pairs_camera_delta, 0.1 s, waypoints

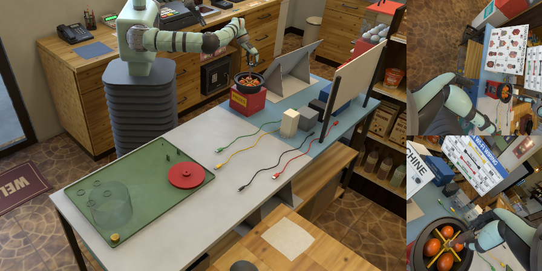R 245 -365 1758, -1 79 61, 72 43 -54, 17, tips 11 24 105, 20 53 105, 6 53 105. L -12 -684 1994, 34 64 -69, -38 -57 -73, 81, tips 13 10 103, 18 -89 104, 3 -90 105. Base. Camera 1063, 1 -79 -62

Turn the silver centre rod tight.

R: position x=+0 y=+0 z=+1 rotation rx=+0.3 ry=-7.6 rz=-5.9 grip=+4 thumb thumb_x=+0 thumb_y=-1 thumb_z=-1 index index_x=+0 index_y=+3 index_z=+0 middle middle_x=+0 middle_y=+3 middle_z=+0 | L: position x=+0 y=+0 z=+0 rotation rx=+0.4 ry=+0.5 rz=+0.3 middle middle_x=+0 middle_y=+0 middle_z=+0 | base forward=+0 left=+0 turn_left=+0.0
